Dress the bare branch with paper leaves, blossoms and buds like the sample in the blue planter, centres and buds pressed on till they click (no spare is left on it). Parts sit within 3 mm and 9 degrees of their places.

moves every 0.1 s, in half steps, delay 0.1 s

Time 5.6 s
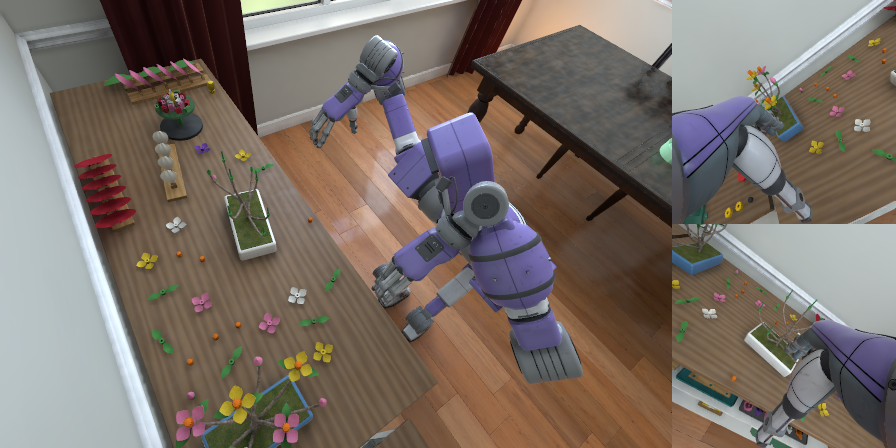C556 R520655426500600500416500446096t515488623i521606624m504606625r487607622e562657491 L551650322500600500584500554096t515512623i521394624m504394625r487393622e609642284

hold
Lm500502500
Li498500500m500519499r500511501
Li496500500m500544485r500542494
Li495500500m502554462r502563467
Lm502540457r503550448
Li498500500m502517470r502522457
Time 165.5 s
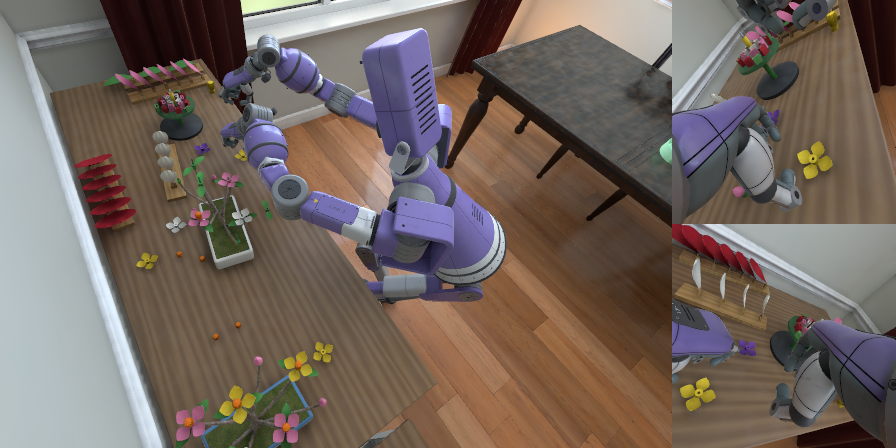C556 R439689492495600499400495495009t517530606i517565608m506543574r490540566e527682502 L441714466498600501589502454027t517482606i516424608m506456574r490459566e492673385

L502512502
hold
L500498500
hold
hold
hold
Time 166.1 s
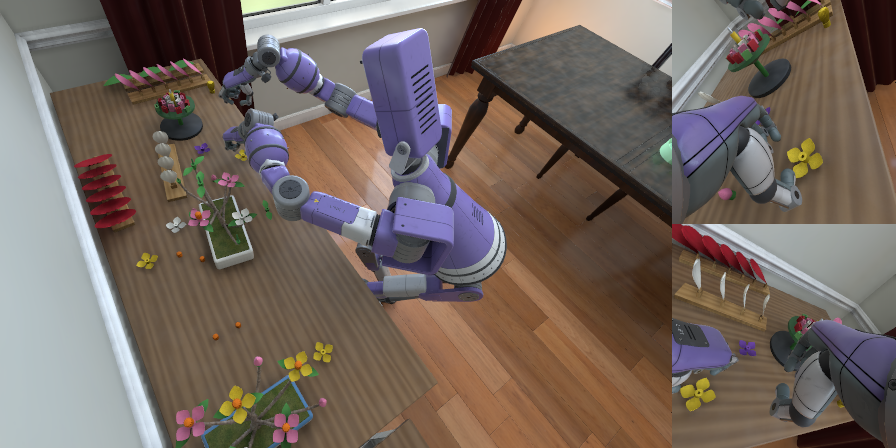C556 R439689492495600499400495495009t517530606i517565608m506543574r490540566e527682502 L441718467499600501588502452027t517482606i516424608m506456574r490459566e492674385

hold
L498500500
hold
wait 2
L504514511
L506530522500498500500
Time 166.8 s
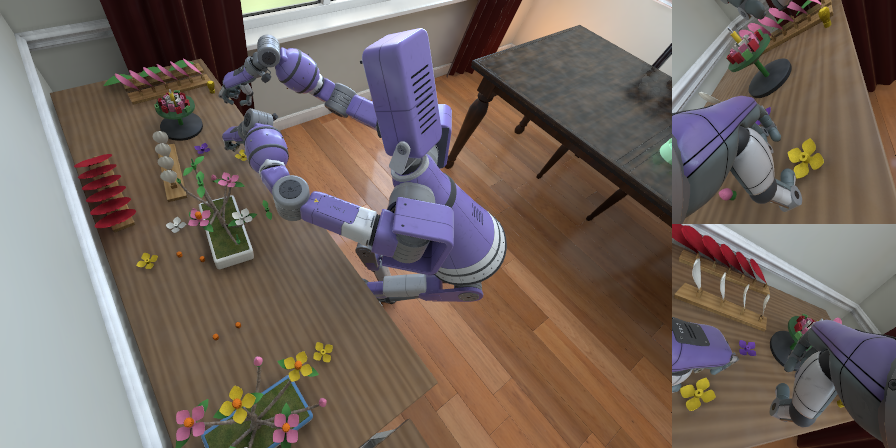C556 R439689492495600499400495495009t517530606i517565608m506543574r490540566e527682502 L441718467499600501588502453027t517482606i516424608m506456574r490459566e492674385

L504538519
L502534511
L499528504
L500522502
L500512500
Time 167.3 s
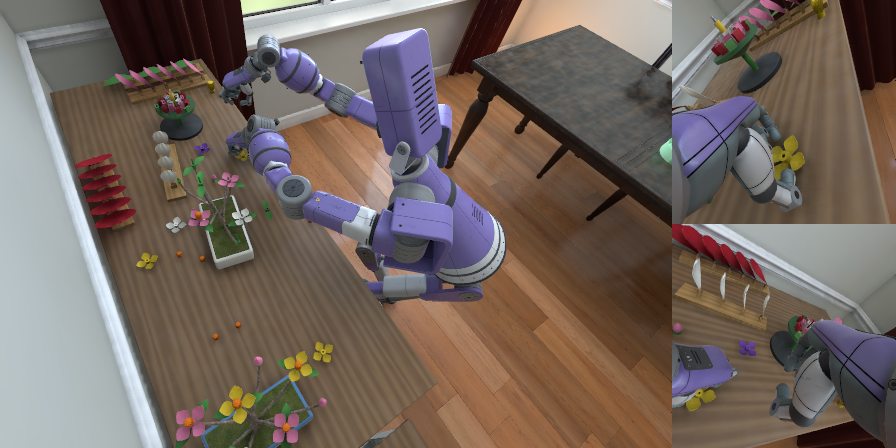C556 R439689492495600499400495495009t517530606i517565608m506543574r490540566e527682502 L442727471499600501588501453027t517482606i516424608m506456574r490459566e495679390

hold
hold
Lt500497500i500503500
Lt500495500i500505500
Li500505500
Li501505500
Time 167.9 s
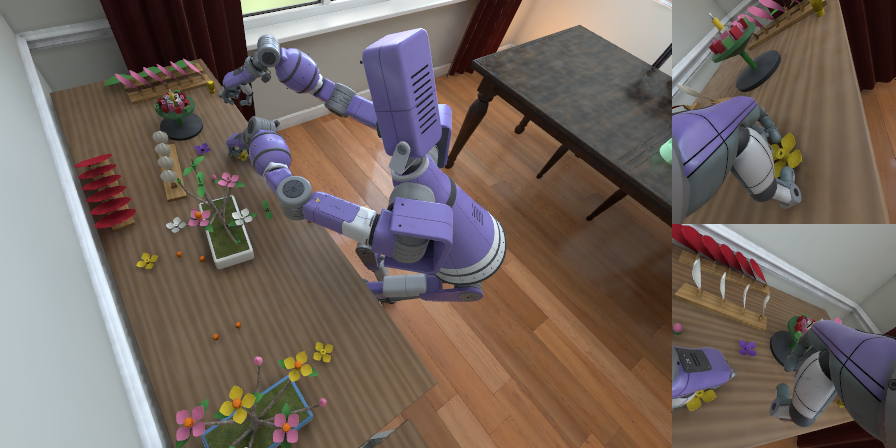C556 R439689492495600499400495495009t517530606i517565608m506543574r490540566e527682502 L442728471499600501588502453022t517479606i517428608m506456574r490459566e495679390

Lt499502500i500501499
Lt500501500i500501499m500500498r500500499
Lt500499499i500502499m500500497r500500497
Li500503500m500500497
Lm500500497r500500498
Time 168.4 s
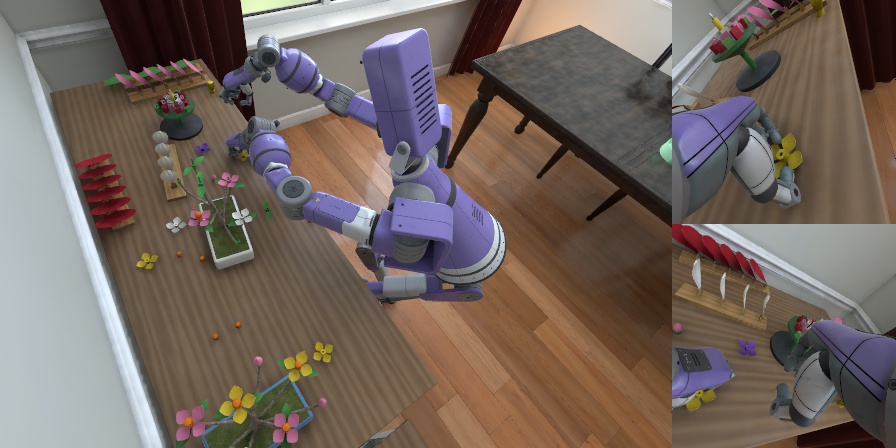C556 R439689492495600499400495495009t517530606i517565608m506543574r490540566e527682502 L442728471499600501588502453021t516479606i517430607m506456572r490459564e495679390

Lt500499500r500500499
hold
Lr500500499
hold
hold
L500502500
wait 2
L501478496500498500500
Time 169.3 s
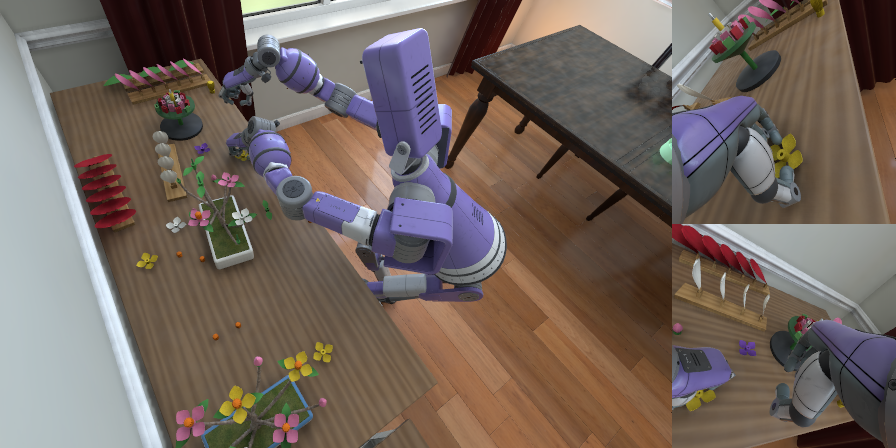C556 R439689492495600499400495495009t517530606i517565608m506543574r490540566e527682502 L442728471499600501588502453020t516478606i517430608m506456569r490459562e495679390

L498450489500494500500
L494424470500488500500e487456473
L490414451500484500500e480434457
L486412436500480500500e482434449
L484412429500478500500e486446448
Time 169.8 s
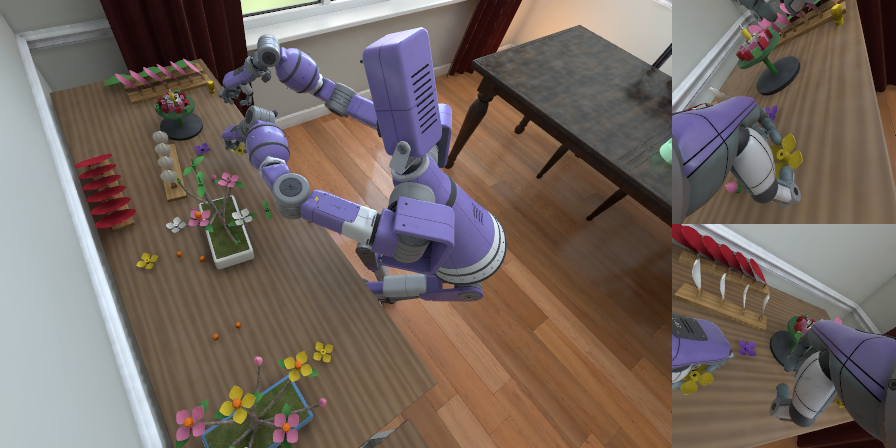C556 R439689492495600499400495495009t517530606i517565608m506543574r490540566e527682502 L441714465498600501592502460020t516478606i517430608m506456569r490459562e492670384

L482416429500478500500e489456453
L481418425498478498500e493458456
L479418422498476498500e499454457
L477418422500476500500
L476424420500476500500
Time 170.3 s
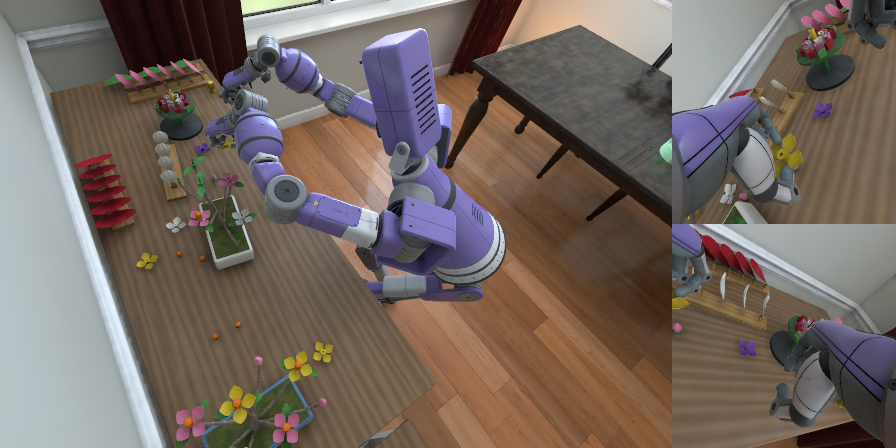C556 R438689492495600499400495495009t517530606i517565608m506543574r490540566e527682502 L436691445498600501598502481020t516478606i517430608m506456569r490459562e489657371

L474428419498474500500
L472430419498472500500
L472434417500472500500
L470448418500472500500e509466473
L470464427500472500500e508476479
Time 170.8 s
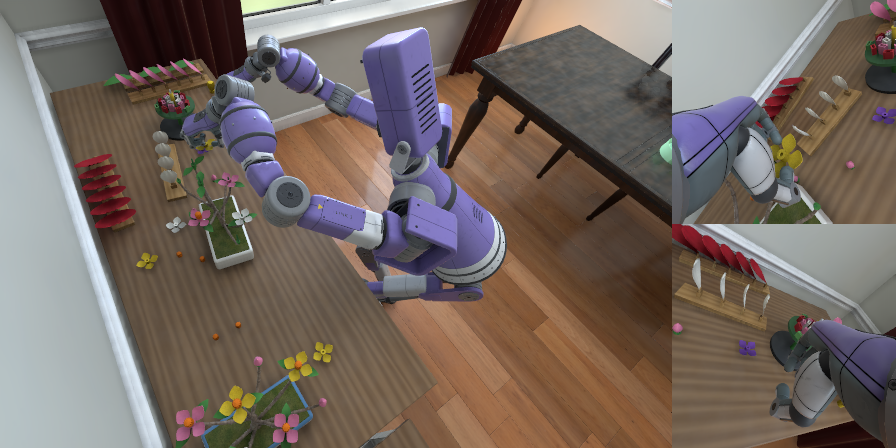C556 R439689492495600499400495495009t517530606i517565608m506543574r490540566e527682502 L429671422498600500600502506020t516478606i517430608m506456569r490459562e490648361

L478488447498476500500
L488512469498484500500
L495514487500492500500
hold
hold
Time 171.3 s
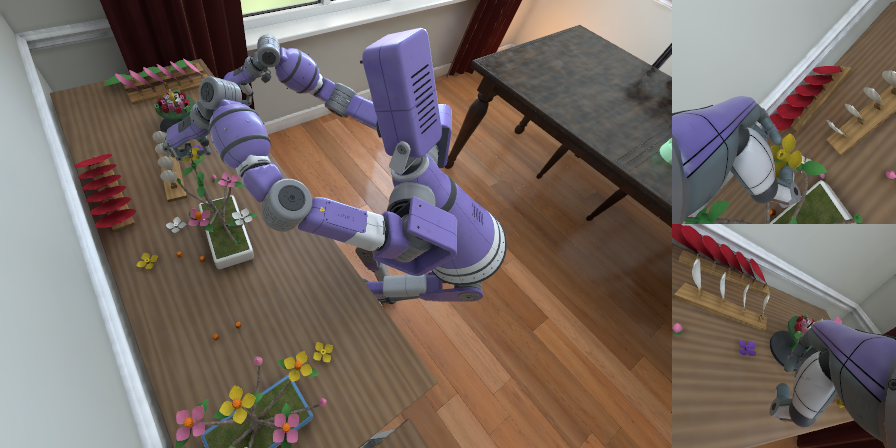C556 R439689492495600499400495495009t517530606i517565608m506543574r490540566e527682502 L424669410499600500597501524020t516478606i517430608m506456569r490459562e491646358

hold
L500502502
L500502502498500500500
L500506502496498497500
L500510502497498495500
L500514502
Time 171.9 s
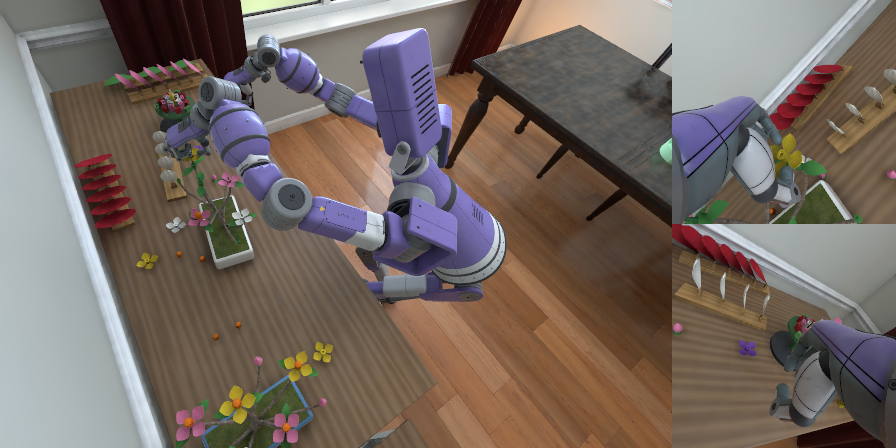C556 R439689492495600499400495495009t517530606i517565608m506543574r490540566e527682502 L424669410499600499597501524020t516478606i517430608m506456569r490459562e491646359

L500514500
hold
L500504500
hold
L500500500
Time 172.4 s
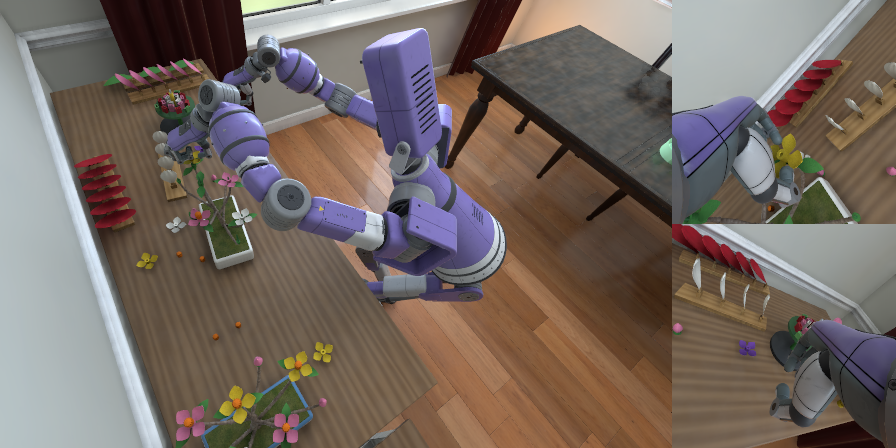C556 R439689492495600499400495495009t517530606i517565608m506543574r490540566e527682502 L424672410501600498597500525020t516478606i517430608m506456569r490459562e490647359

hold
hold
L500498500
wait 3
L500502500
L500506500
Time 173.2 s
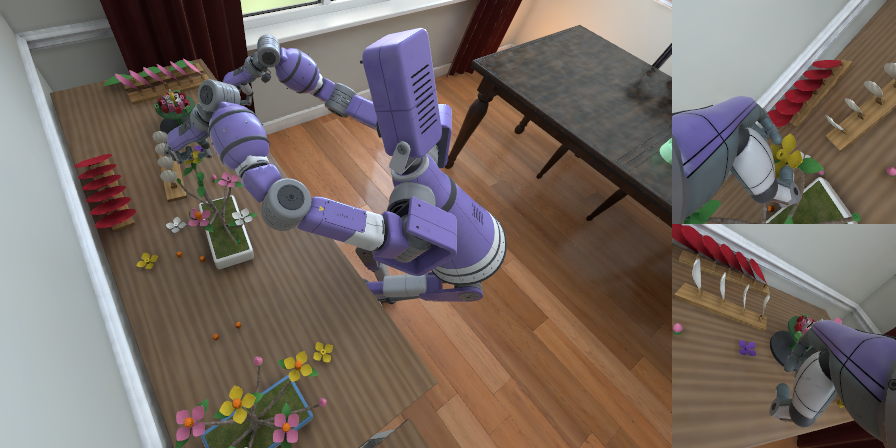C556 R439689492495600499400495495009t517530606i517565608m506543574r490540566e527682502 L424672410501600498597500525020t516478606i517430608m506456569r490459562e490647359

L500512500
L500514500
L500514500
L500512500
Li500501500
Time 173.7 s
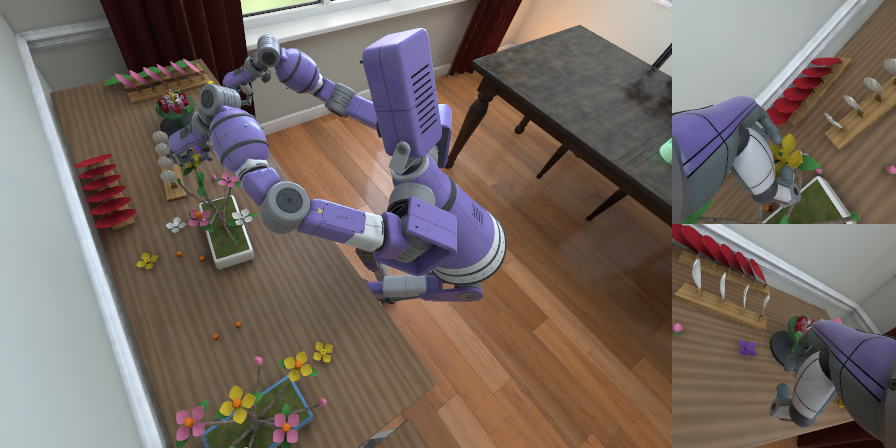C556 R439689492495600499400495495009t517530606i517565608m506543574r490540566e527682502 L424675410501600498597500525020t516478606i517430608m506456569r490459562e490649358

L500502500t500501500i500499500
Lt500502500i500498500
Lt500503500i500498500
Lt499504500i499495500m500500501r500500501
Lt500502500m500500503r500500502
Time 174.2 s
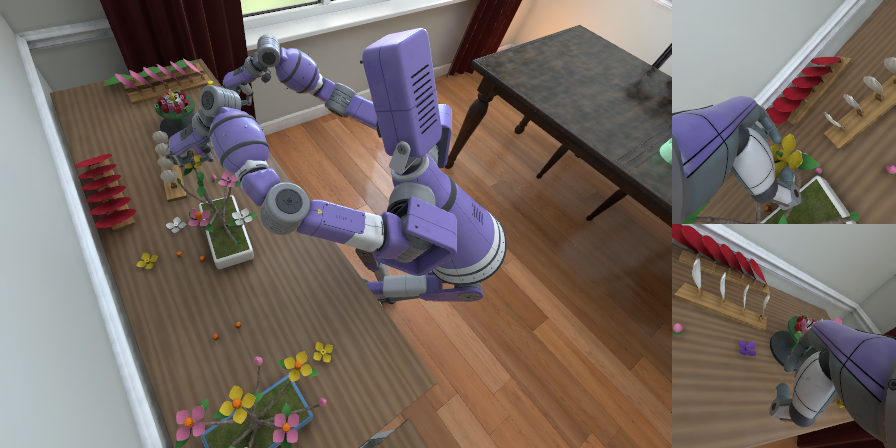C556 R439689492495600499400495495009t517530606i517565608m506543574r490540566e527682502 L424675410501600498597500525024t516481606i517428608m506456569r490459562e490649358

Lm500500504r500500503
Lr500500503
Li500500499m500500502
hold
Lr500500501
hold
L500496500500502500500t500497500i500503500
L500482500t501492500i501508500
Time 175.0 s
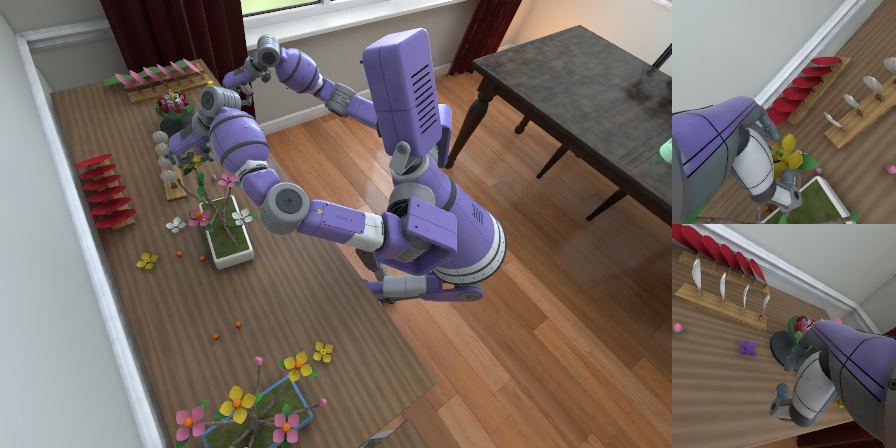C556 R439689492495600499400495495009t517530606i517565608m506543574r490540566e527682502 L424675410501600498597500525027t516482606i516425607m506456574r490459566e490649358

L498466498502504500500i501504500
L495458493502512502500t500499500i500501500m500500498r500500498
L487458483504522503500t500503500i500502500m500500501r500501500
L478462469507530504500t500499500i500505500m500500501
L469468453508536502500r500500501e506494450
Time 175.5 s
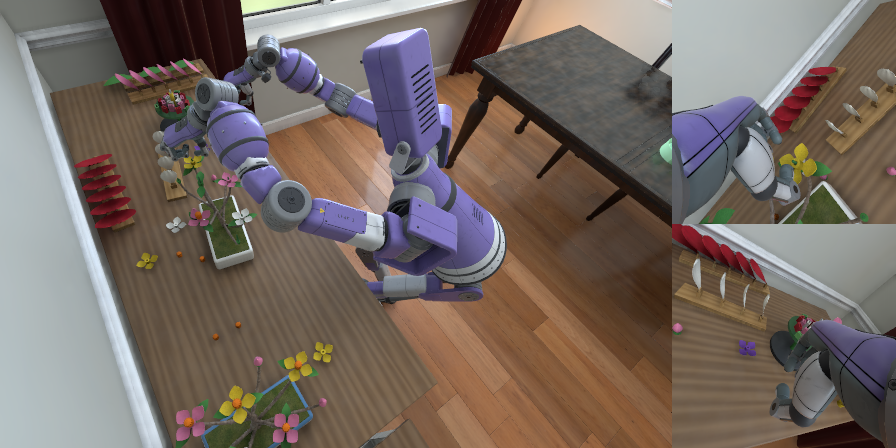C556 R439689492495600499400495495009t517530606i517565608m506543574r490540566e527682502 L422667409499600500599501515019t517477607i517430607m506456573r490460565e491646357

L465480440508538502500t500496500i500504501
L465492432510538502500t500496500i500502500
L468508426510536502500
L472520419508538502500t501497500
L484534419508538502500t500500499i500503499m500500499r500500499
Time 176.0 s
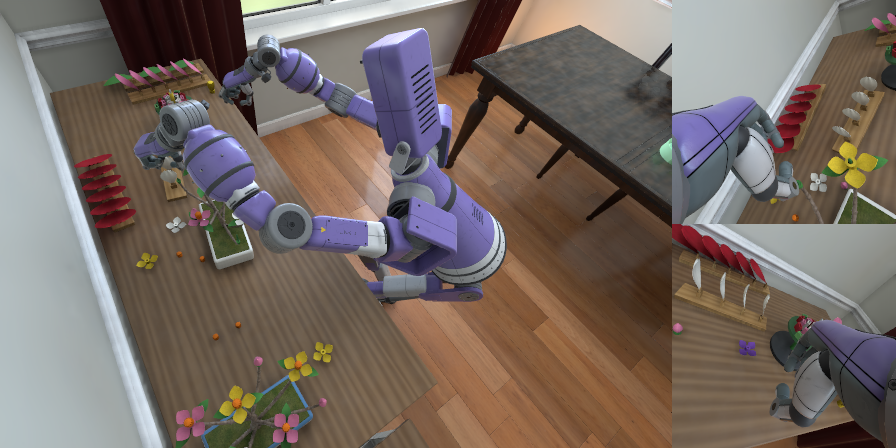C556 R439689492495600499400495495009t517530606i517565608m506543574r490540566e527682502 L414663393499600508598503481012t517472607i518435608m506456574r490460566e491648342

L492550419510538500500t501500500i500501500m499500500r499500500
L503564425511536498500t500500499i500501500m500500499r500500499
L514578429509536498500t500498500i500501500m500500498r500500498
L525588438509536498500t500499500i500499500m500500501r501500500e521556437
L531594447509534498500m500500501r500500501e524554442
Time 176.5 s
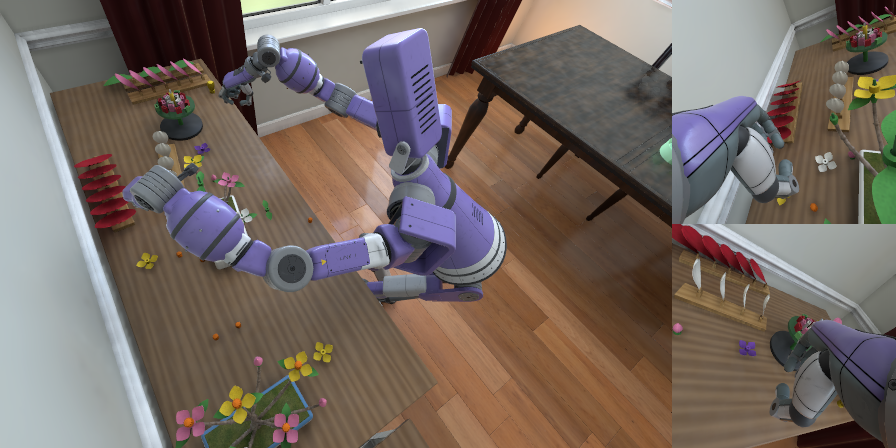C556 R439689492495600499400495495009t517530606i517565608m506543574r490540566e527682502 L413677372504599516586505449010t517471606i518437607m506457573r490460565e494662326

L533598460507534495500
L533604470507534495500
L528604481507532495500
L523602486505530495500
L514584493505524497500
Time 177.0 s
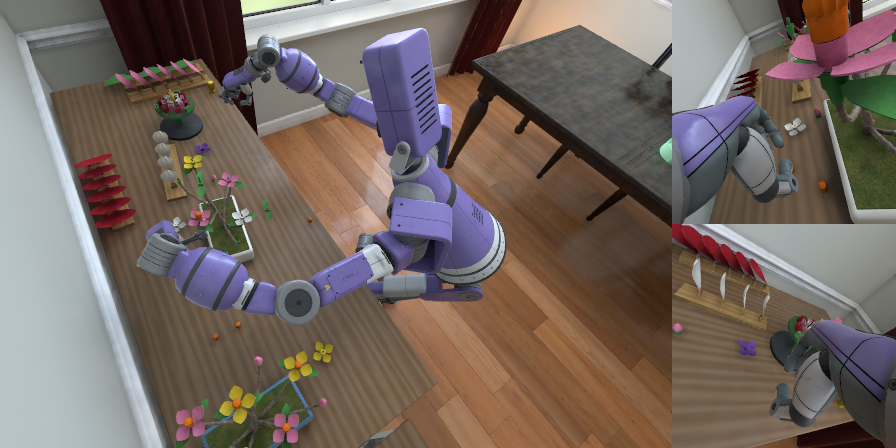C556 R439689492495600499400495495009t517530606i517565608m506543574r490540566e527682502 L422704362512597521566508425010t518470606i518436608m506457574r490460566e499677315

L507564497504518499500
L504532501500510498500
L502510500
hold
hold
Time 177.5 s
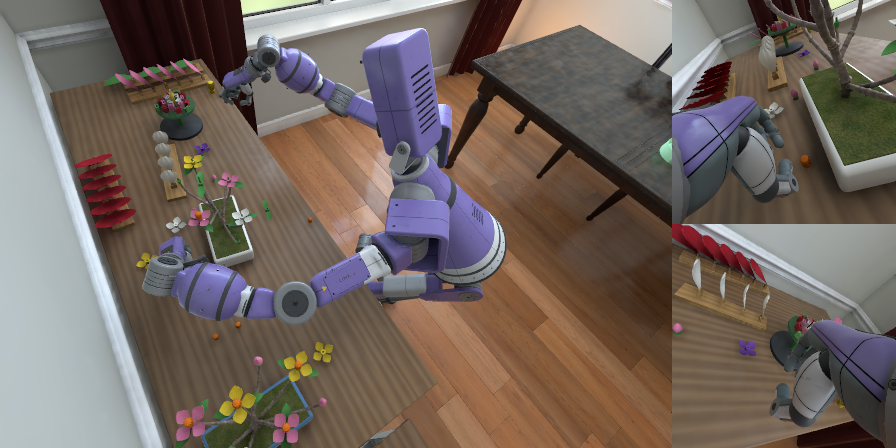C556 R439689492495600499400495495009t517530606i517565608m506543574r490540566e527682502 L424718361517596521554509417010t518470606i518436608m506457574r490460566e498683318

L514516513
L527530526e520516473
L522536521
L512534511
L503530505
